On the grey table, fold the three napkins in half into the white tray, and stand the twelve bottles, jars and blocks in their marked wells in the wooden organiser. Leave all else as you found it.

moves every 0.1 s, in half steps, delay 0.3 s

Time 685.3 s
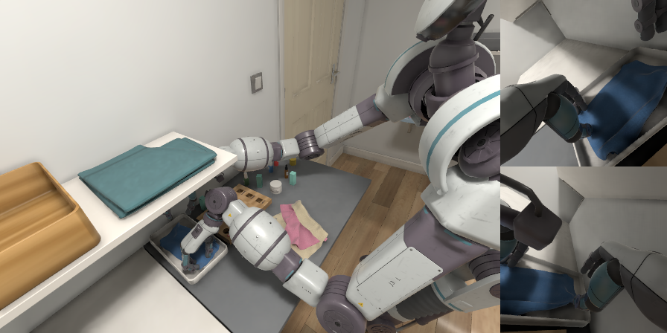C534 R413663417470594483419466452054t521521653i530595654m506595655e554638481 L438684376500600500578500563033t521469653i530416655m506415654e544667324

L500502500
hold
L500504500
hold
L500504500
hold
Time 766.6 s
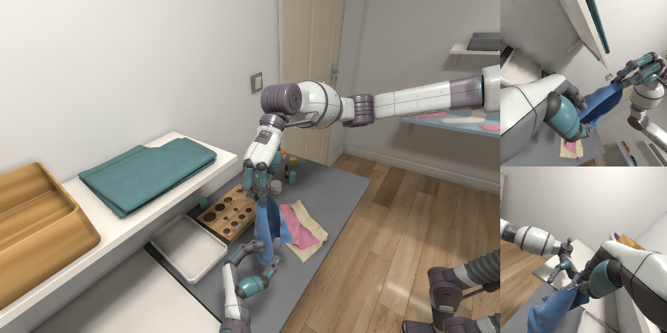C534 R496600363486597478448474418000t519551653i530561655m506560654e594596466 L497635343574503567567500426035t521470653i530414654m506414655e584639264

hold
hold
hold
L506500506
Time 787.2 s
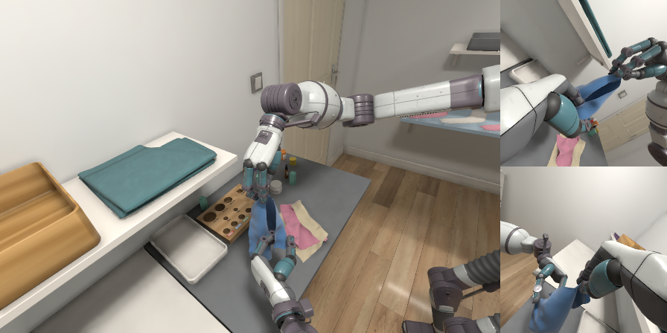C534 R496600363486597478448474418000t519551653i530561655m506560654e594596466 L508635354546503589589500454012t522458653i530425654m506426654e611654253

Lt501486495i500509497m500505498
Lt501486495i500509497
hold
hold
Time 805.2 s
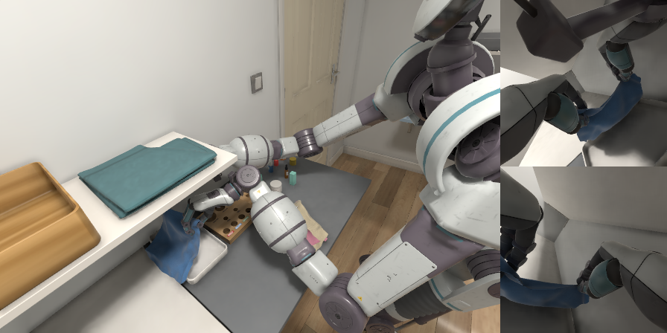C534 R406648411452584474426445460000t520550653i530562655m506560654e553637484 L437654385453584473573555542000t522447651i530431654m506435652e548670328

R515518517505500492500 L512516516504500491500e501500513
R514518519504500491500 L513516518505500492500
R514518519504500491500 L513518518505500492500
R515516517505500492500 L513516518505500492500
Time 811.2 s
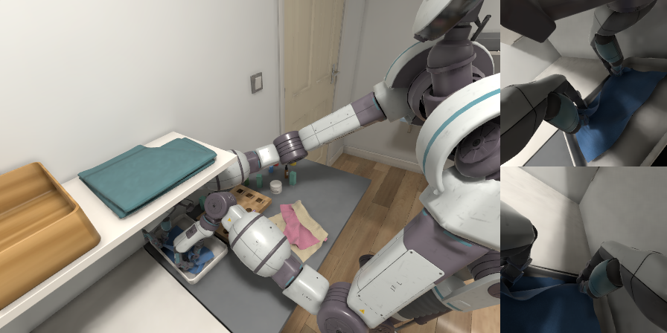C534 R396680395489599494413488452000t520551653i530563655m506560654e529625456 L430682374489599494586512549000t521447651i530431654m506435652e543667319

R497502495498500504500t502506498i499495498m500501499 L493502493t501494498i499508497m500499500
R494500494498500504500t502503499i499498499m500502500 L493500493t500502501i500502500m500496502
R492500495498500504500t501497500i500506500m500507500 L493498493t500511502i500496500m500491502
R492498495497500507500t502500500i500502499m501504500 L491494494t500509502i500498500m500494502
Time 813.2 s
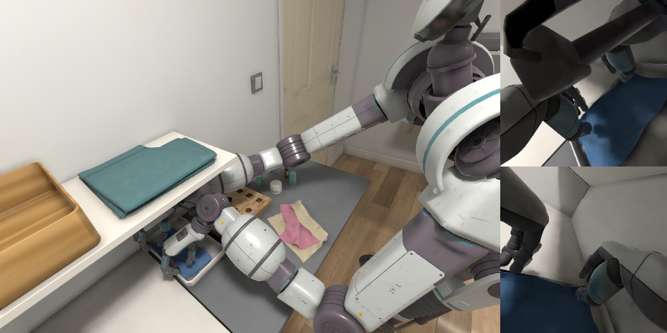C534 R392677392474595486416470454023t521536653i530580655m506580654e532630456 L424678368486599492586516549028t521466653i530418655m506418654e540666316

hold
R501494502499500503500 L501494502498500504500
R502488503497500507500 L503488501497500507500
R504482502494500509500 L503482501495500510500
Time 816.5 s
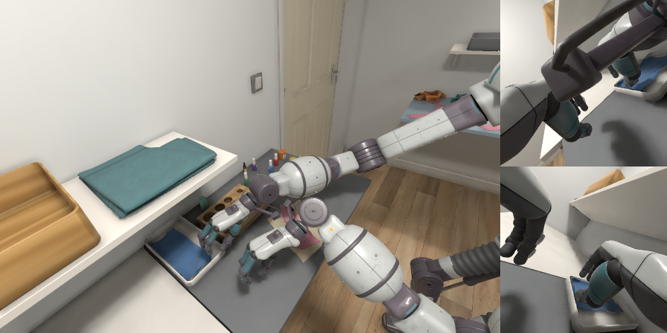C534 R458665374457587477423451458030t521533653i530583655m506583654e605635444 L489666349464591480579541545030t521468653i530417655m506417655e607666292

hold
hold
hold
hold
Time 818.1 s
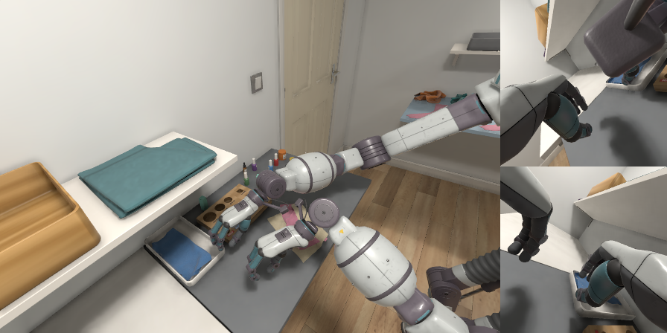C534 R465666381461589477424455454023t522538653i530580654m506582654e610634454 L494667354468594487588535532033t521468653i530415655m506415655e609666288

R540506546505490492500t500502500i500498500m500496500 L525502536503530486500t500502500i500498500m500498500e492492479
R538504547505490492500t500501501i500498501m500496501 L525502536503530486500
R539506544504490491500t500499500i499500500m500501500 L525502536503530486500t500503500i500498500m500498500
R537506541504490491500t500505499i500497499m500499499 L524504539503532486500t500502500
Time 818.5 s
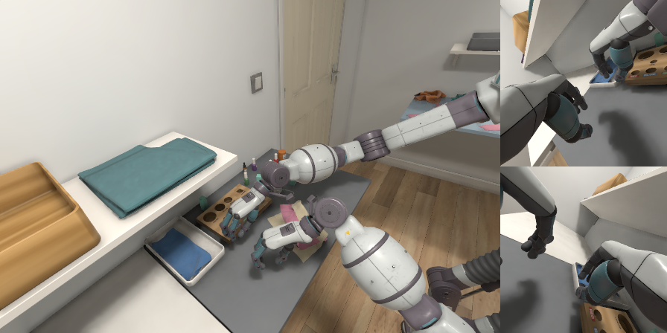C534 R474667391467592478425461447017t522540653i530577654m506579654e614632464 L500668362474597494596526512037t521470653i530413655m506413655e608665284

R537510541505488492500t500502500i500498500m500497500 L524506539502532487500t500502500i500498500m500498500
R537512541506488494500t500501500i500499500m500499500 L525508541499530487500
R536514539505488492500t500505499i500496499m500498500 L525512541497530488500t500502500i500499500
R538516538506488491500t500501500i500498500m500498500 L525514544497530488500i500499500m500499500
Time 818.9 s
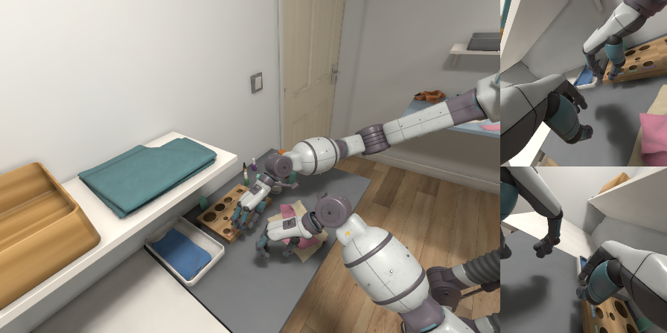C534 R482668400474594479427466440013t522542652i530574654m506577654e619630472 L506668370483599500598517490042t521473653i530411655m505411655e606663283

R536520536506488491500t500499500i500501500m499500500 L525520544497530488500i500499500
R536524536507488493500t500502500i500499500m500499500e517490527 L525522544495530489500t500501500i500499500m500499500e476488503
R536526536506486494500t500499501i500500501e515490524 L525526544495532489500t500501500i500499500m500499500e477488505
R535524535505486492500t500502501i500497501m500496501 L525528544497530488500i500499500m500499500
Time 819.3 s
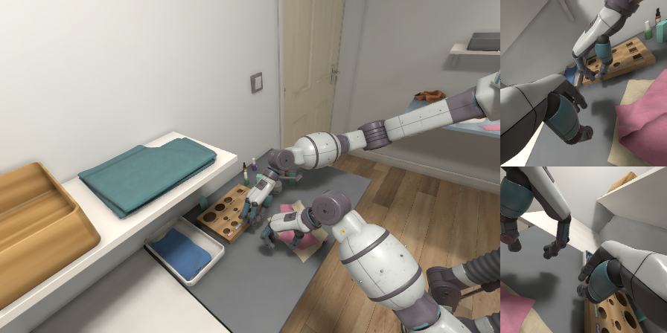C534 R490671408480596482431473433008t522545652i530572654m506574654e623629478 L512671379492600501594508468045t521475653i530410655m505410655e603662284

R532524529505488492500t500503500i500496500m500496500 L522526543497528488500t500501500i500499500m500499500
R528524527506490494500t500505500i500494500m500495500 L520524537498526489500
R521520522504492495500t500504500i500494500m500494500 L515520528497520492500
R516514514502494496500t500504500m500495500 L511514521499514494500
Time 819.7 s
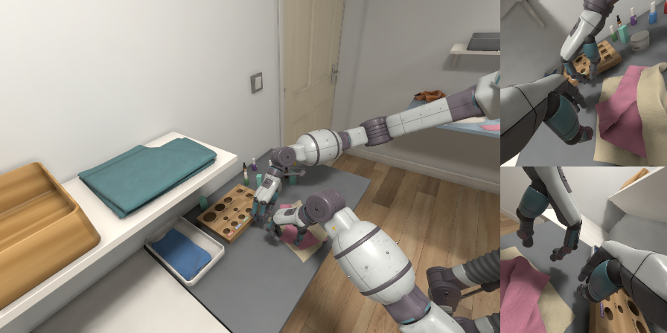C534 R498677416486598484437478425006t522545653i530571655m506572655e627628482 L517677389500600498585499448047t521475653i530409655m505408655e598660286

R509506506t500501500i500497499m500499500 L506506513
Rt500507498i500494498m500498499
Rt500508498i500494498m500498499
Rt500504499i500497499m500499500
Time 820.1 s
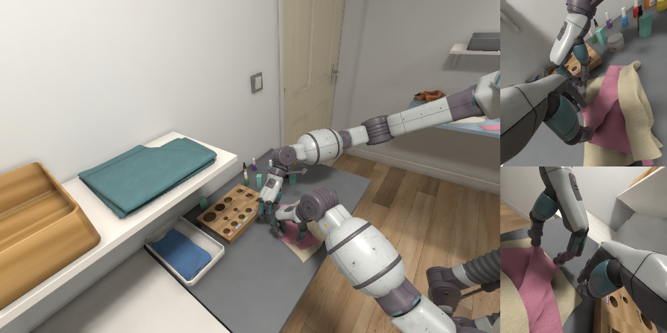C534 R503681420489598486440482422000t522549653i530565655m506565655e628628484 L520680394505600495577493437047t521476653i530408655m505408655e596659288

R500502500
R501506502 L499504498
R504510502i500497499 L496508498501500502500
R506514506 L492512495
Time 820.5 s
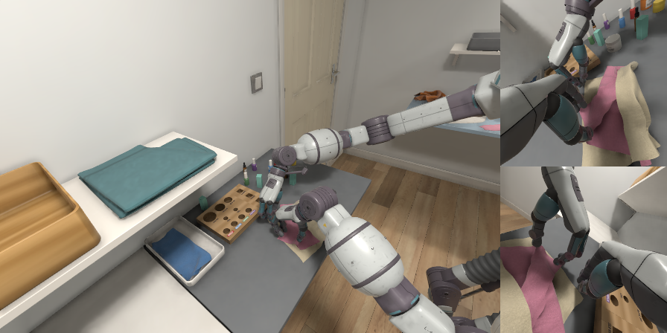C534 R503681420489598486440482422000t521550653i530565655m506564654e628628484 L521681395505600496577493437047t521476653i530408655m505408655e597659288

R507518507 L491514494502500503500
R505516509 L492512495
R503512505502500499500t500502499i500498499 L496508498502500503500
hold
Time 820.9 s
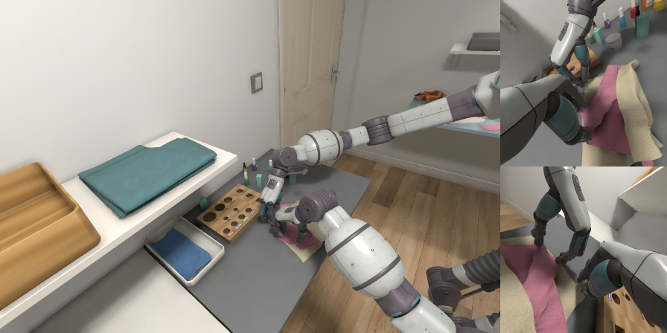C534 R504683421489598486440482422000t521550653i530565655m506564654e630629484 L520682394504600496577494437047t521476653i530408655m505408655e598659287

Rt500503499i500497499
Ri499497499 L499500498
hold
hold
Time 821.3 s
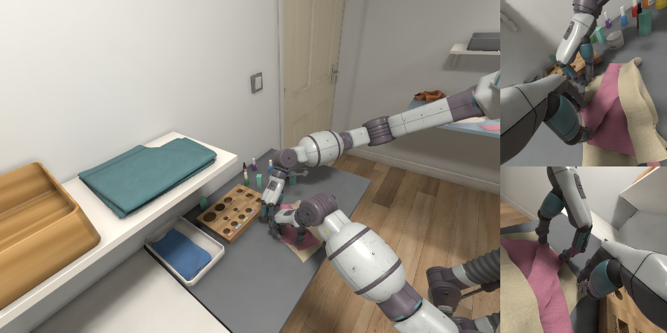C534 R504685422490599487440483422000t521550653i530565655m506564654e630629484 L519684394503600498577496437047t521476653i530408655m505408655e598660286

R500502500
hold
hold
Ri500497499
R500502500
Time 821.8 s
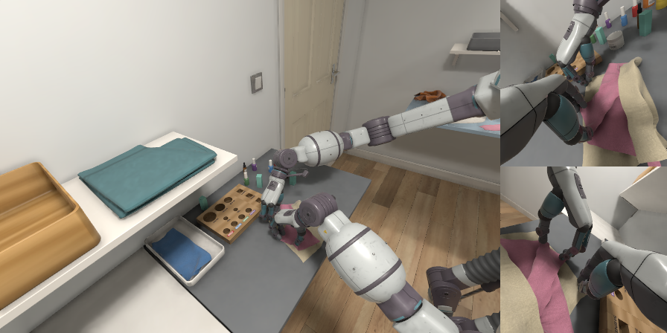C534 R504685422490599487440483422000t521550653i529565655m506564654e630629484 L519684393502600498577497437047t521476653i530408655m505408655e598660286

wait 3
Ri500497499 L500502500
R500502500 L500504500
hold
Rt501505498i500496498m500499499 L500504500
Rt502511496i500492497m500497498
Ri500492497
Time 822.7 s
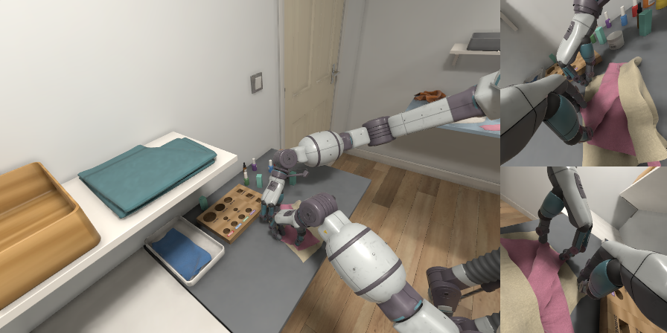C534 R504685422490599487440483422000t521550653i530565655m506564654e630629483 L519684393502600498577497437047t521476653i530408655m505408655e599660286

R499502498t501503499i500497499m501500500 L500502500
Rt500501500i500498500m500501501
Rt500501500
R500502500i500498499 L500500500
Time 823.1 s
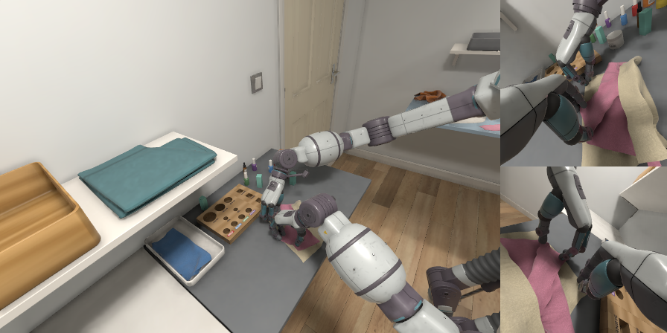C534 R504686422490599487440483422000t521552652i531565655m506563653e630629483 L519685393502600498577497437047t521476653i530408655m505408655e599660286

Rt501507497i499494497m500498499
Rt502513495i499491496m501496498
Rt501511496i499492497 L500502500
Rt501503499i500497499m500501500 L500504500
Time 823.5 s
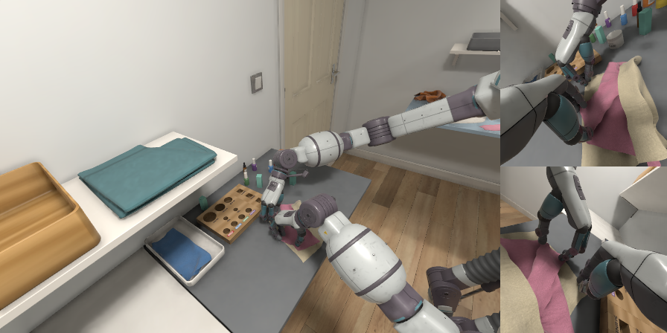C534 R504685422490599487440483422000t521551653i531565655m506564654e630629483 L519685393502600498577497437047t521476653i530408655m505408655e599660286

Rt500499500i500499500 L500504500
R500502500i500499500 L500504500
hold
Rt500503499i500497499 L500504500
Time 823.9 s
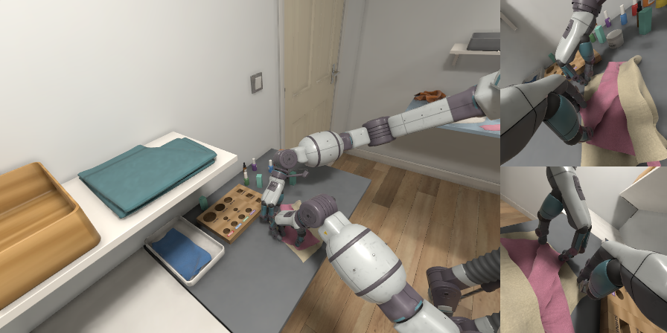C534 R504686422490599487440483422000t521552652i531565655m506564654e630630483 L519686393502600498577497437047t521476653i530408655m505408655e599660286

Rt501509497i500493497m500498499 L500504500
Rt502513495i499490496m500496498
Rt501510496i499493497m500497499 Li499499500
R499502498t501502499i499499499m500500501 Lm501499500
Rt500498500i500501500m500501501
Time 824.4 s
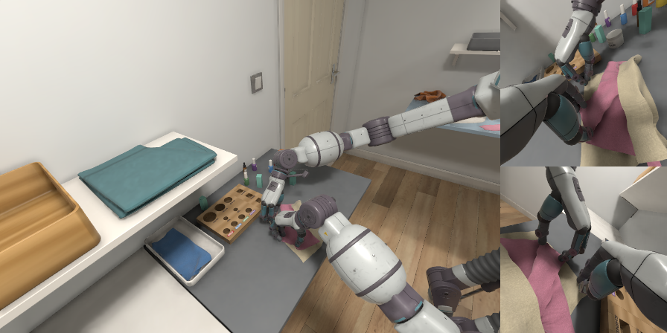C534 R504686422490599487440483422000t520552652i531564654m506563653e630630483 L519686393502600498577497437047t521476653i530408655m505408655e599660286

Rt500498500
hold
Rt501504499i500496499m500499499 Lt501498500i500503500m500503500
Rt502510496i499492497m500497498 L503504498502500499500t501495500m500501500
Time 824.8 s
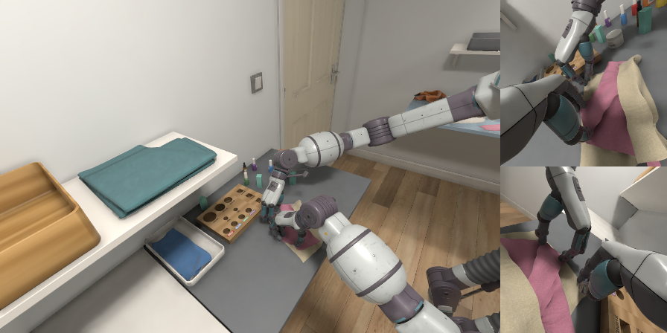C534 R504686421490599487440483422000t520551651i531566655m506563654e630630483 L519686393502600498577497437048t521476653i530408655m506408654e599660286

Rt502512495i499491496m501496498 L504504495503502501500t501489499i500507499m500503499
R500502500t501507498i499495498m500499499 L506502494502502503500t501484497i500511498m500506499
Rt500499501i500500501m500501501 L507502493502500503500t501486497i500511498
Rt501502500i499496499m500500501 L506502494t501490497i500509498m500506499
Rt502509497i499490497m500497499 L504502495t500494499i500506499m500505499
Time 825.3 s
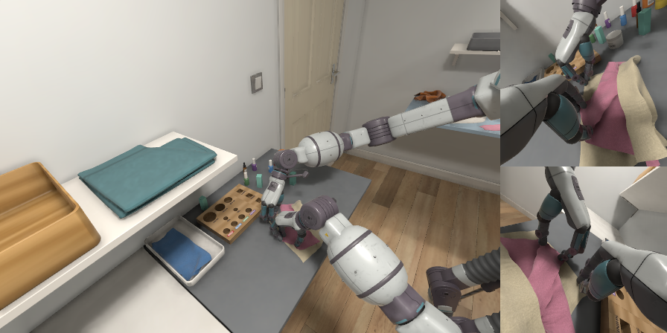C534 R504686422490599487440483422000t520553650i531564654m506563653e630630483 L519686393501600499577498436037t522468653i529412654m506410654e601661284

R498504501t503513496i499488496m500496498 L505502497t500496500
Ri499489496 L505502497t500496500i500503500m500503500
R500502500 Lt500496500i500504500m500504500
Rm501497498 Lt500496499m500504500
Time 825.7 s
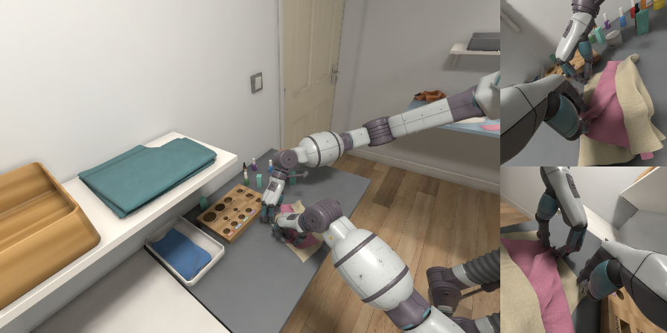C534 R504686421490599487440483422000t520553651i531563655m506563654e630630483 L521686392500600500577500436015t523456650i529423652m506418653e602661283

Ri498489495 Lt500496499i500504499m500504500
Rt503513496 Lt500499500i500502500
Lt499503502i500499501m500500501
Lt499504502
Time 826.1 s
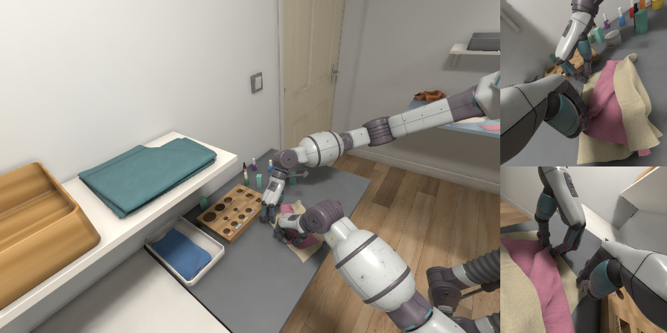C534 R504686422490599487440483422000t520554651i532563655m506563653e630630483 L521687391500600500577500436006t523451649i529427652m506422653e602661282

Lt499505502
Li500499501m500500501
Lt500504501i500499501
Lt500504501i500499501
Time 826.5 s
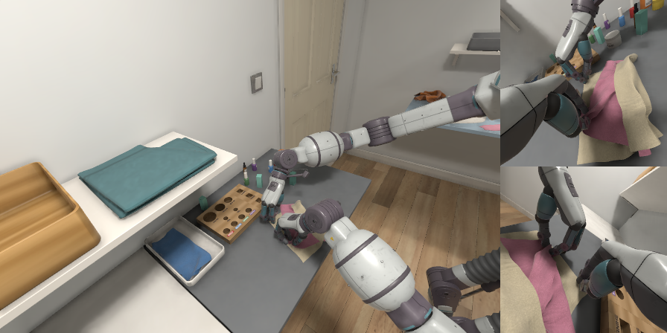C534 R504686422490599487440483422000t520554652i531564655m506563654e630630483 L521686391500600500577500436010t522455652i529426654m506424654e602661282

hold
Lt500503501
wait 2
L500504500t500497500i500502500m500501500
Lt501491498i500506498m500503499
R497502499 Lt501487496i500509497m500505498
Lt501488496m500505498
Lm500503499
Li500505498
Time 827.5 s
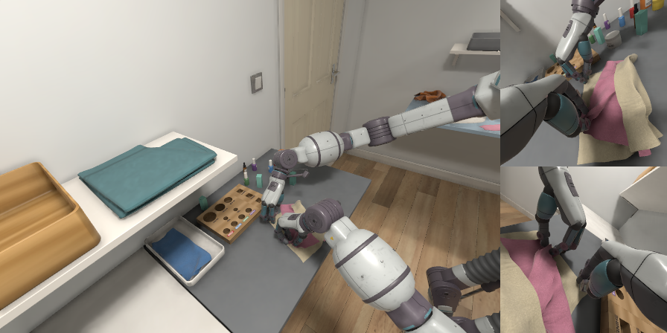C534 R504686422490599487440483422000t520554652i531564655m506563654e630630483 L521686391500600500577500436004t522452651i529430653m506426653e602661282

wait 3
R500502500
hold
hold
L500498500
L498494501
L497490499
L497486499501500502500m500501500
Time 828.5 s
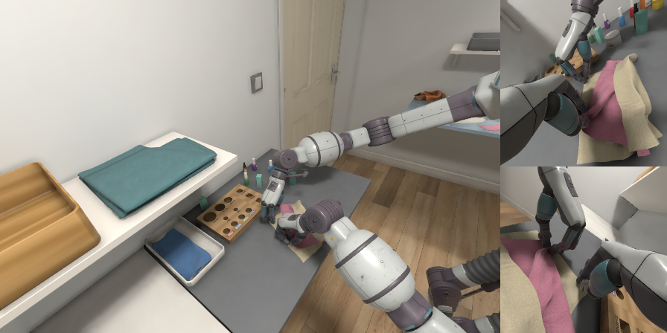C534 R504686422490599487440483422000t520554652i531564655m506563654e630630483 L521686391500600500577500436000t522449650i530430653m506429652e602661282

L497486499
L498486501501500502500
L498486501i500506498
R499504498 L499486498501500502500
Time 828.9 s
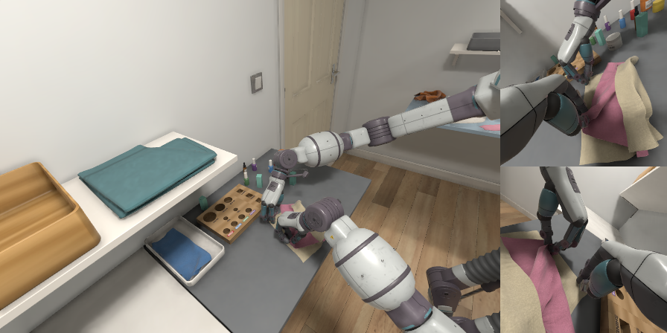C534 R504686422490599487440483422000t520554652i531564655m506563654e630630483 L521684391499600500577501436000t522449650i530430653m506429652e602661282

L499484498t501493498
R500502500 L497486499
L496486500501500502500m500501500
L497486499
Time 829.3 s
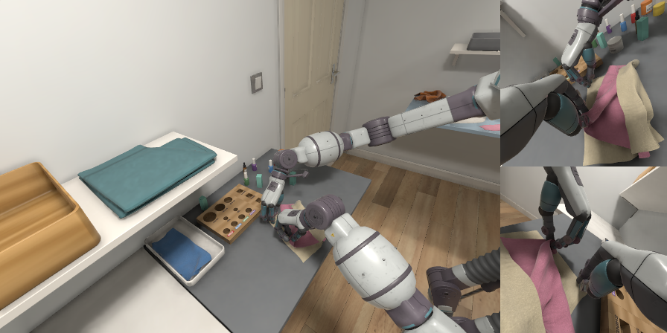C534 R504686422490599487440483422000t520554652i531564655m506563654e630630483 L521681391498600501577502436000t522449650i530431653m506430652e601660282

L500488500t501493498m500502500
L498492501
Lt501492497i499507498
hold
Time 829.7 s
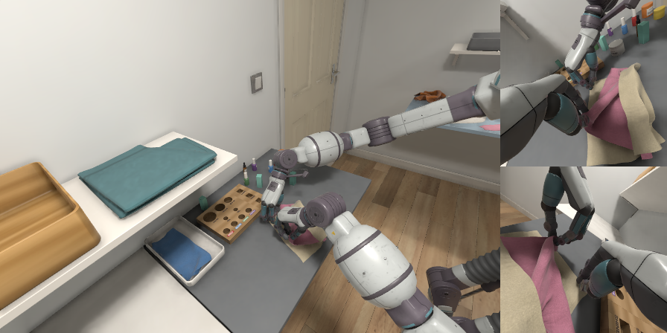C534 R504686422490599487440483422000t520554652i531564655m506563654e630630483 L520678391498600502577503436000t522449651i530430653m506430653e600660282

Li500508498
Lm500502500
L500498500
L500490500503500501500t501491497
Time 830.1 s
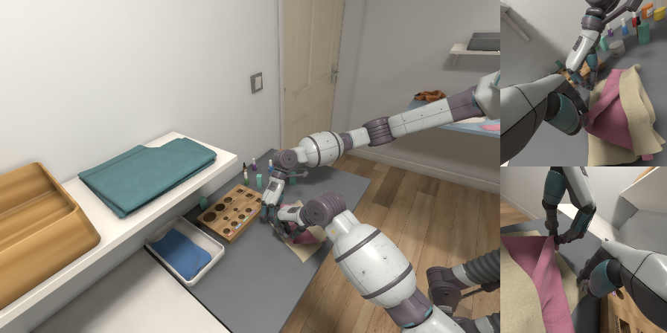C534 R504686422490599487440483422000t520554652i531564655m506563654e630630483 L520677391498600502577503436000t522449651i530431653m506431653e600660282

L500480500504500502500i499508497
L502470499m500501499
L503462501502500503500
L501458502502498503500
L501456502502498503500
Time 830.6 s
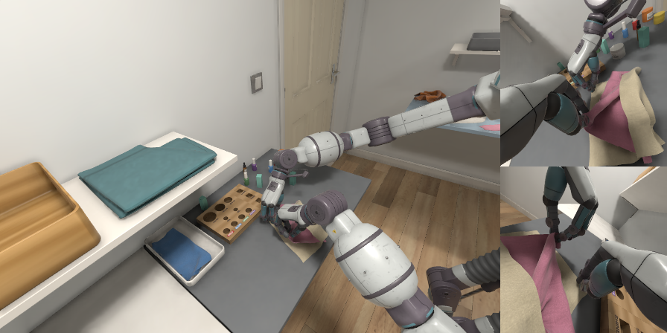C534 R504686422490599487440483422000t520554652i531564655m506563654e630630483 L520673391497600503577505436000t522449651i530431653m506432653e600659282

L500454500504500502500
L502454499505500504500
L500454500503500505500
L500454500502500503500
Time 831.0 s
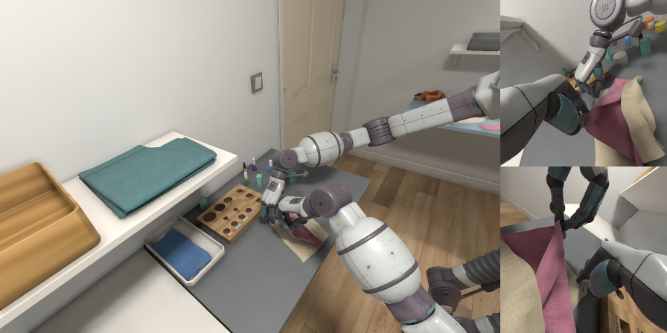C534 R504686422490599487440483422000t520555652i531564655m506563654e630630483 L520664392494600505577508437000t522449651i529431653m506432652e598658282

L500454500502500503500
L500454500504500502500
L500454500504500502500
L501454497502500503500
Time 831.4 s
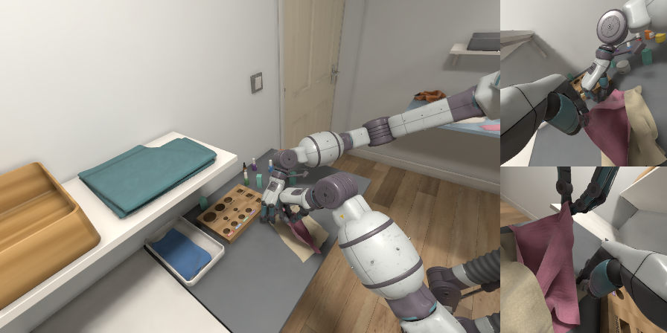C534 R504686422490599487440483422000t520555652i531564655m506563654e630630483 L520654392491599508577512437000t522449651i529431653m506432652e595657283

L501454497503500505500
L499452498
L498452497504500502500
L498452497505500504500
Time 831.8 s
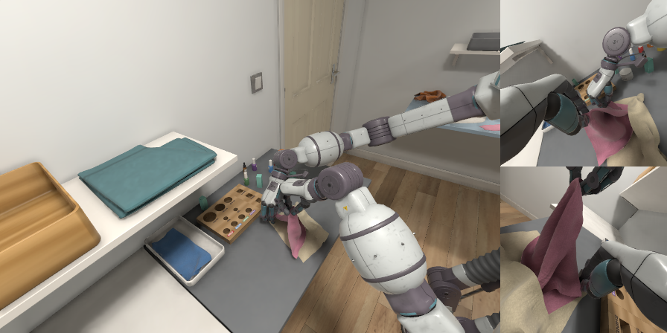C534 R504686422490599487440483422000t520555652i531564655m506563654e630630483 L520645391488599510577515438000t522449651i529431653m506432652e593655283

L497452495503500505500
L499454494502500503500
L497454492502500503500
L496454493502500503500
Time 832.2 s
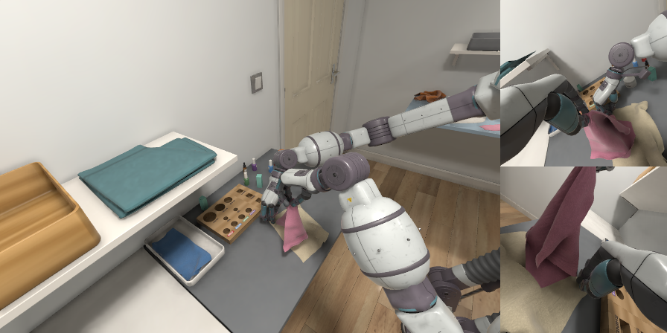C534 R504686422490599487440483422000t520555652i531564655m506563654e630630483 L520634391485598513576520438000t522449651i529431653m506432652e589653284

L495456491503500505500
L495460491504500502500
L494460490504500502500
L493460488502500503500
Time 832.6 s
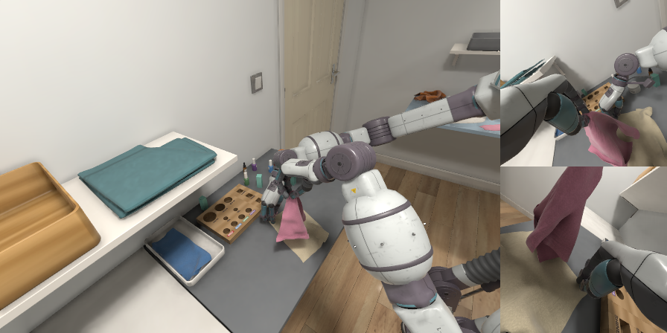C534 R504686422490599487440483422000t520555652i531564655m506563654e630630483 L519624389482597515575523439000t522449651i529431653m506432652e585650285

L489464483502500503500
L487464480502500503500
L485464476
L481466474504500502500
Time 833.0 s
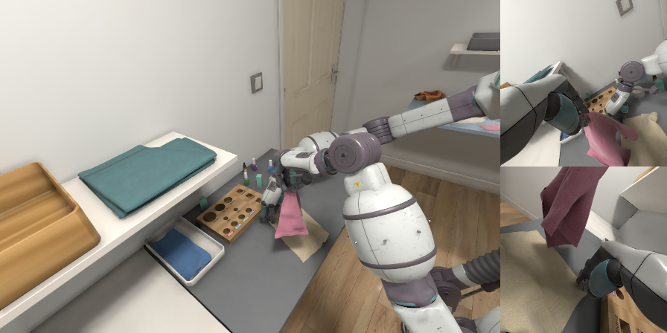C534 R504686422490599487440483422000t520555652i531564655m506563654e630630483 L518616387480596517575526439000t522449651i529431653m506432652e582647284

L479468470
L477470467502500503500
L477470467
L480476472501500502500
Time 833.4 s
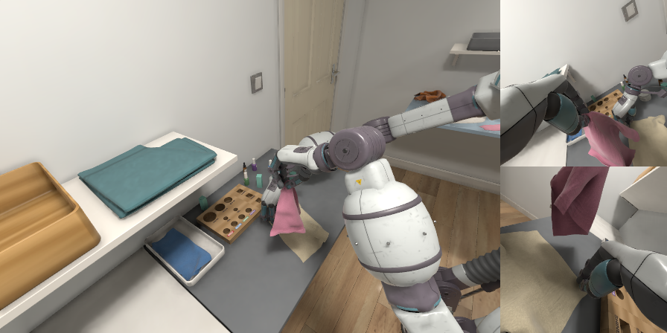C534 R504686422490599487440483422000t520555652i531564655m506563654e630630483 L514608381478596519574529440000t522449651i529431653m506432652e580644281

L484480477501500502500
L488488484501500502500
L495494491
L499498498
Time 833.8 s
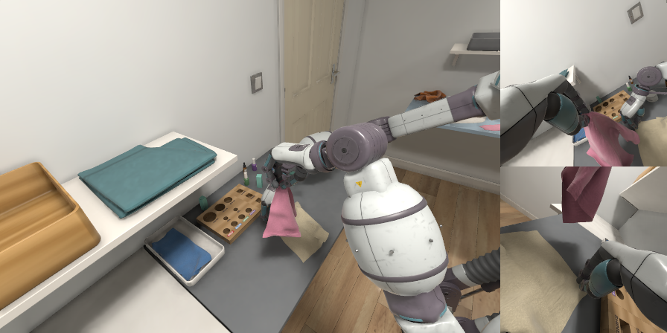C534 R504686422490599487440483422000t520555652i531564655m506563654e630630483 L510603375476595520574531440000t522449651i529431653m506432652e578641278

hold
hold
hold
hold
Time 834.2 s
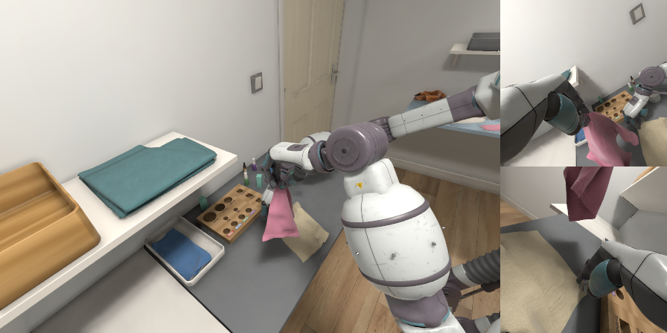C534 R504686422490599487440483422000t520555652i531564655m506563654e630630483 L509602374476595520574531440000t522449651i529431653m506432652e578640277

hold
hold
hold
hold
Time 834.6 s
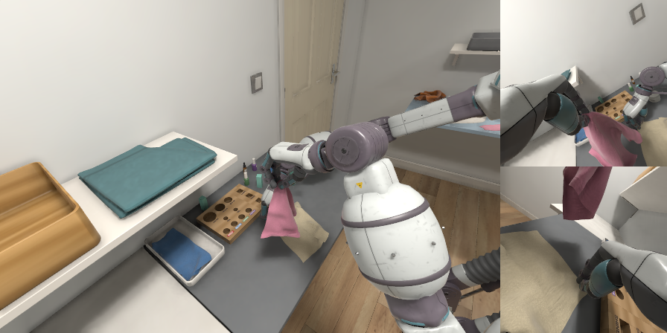C534 R504686422490599487440483422000t520555652i531564655m506563654e630630483 L509602374476595520574531440000t522449651i529431653m506432652e578640277

hold
hold
hold
hold
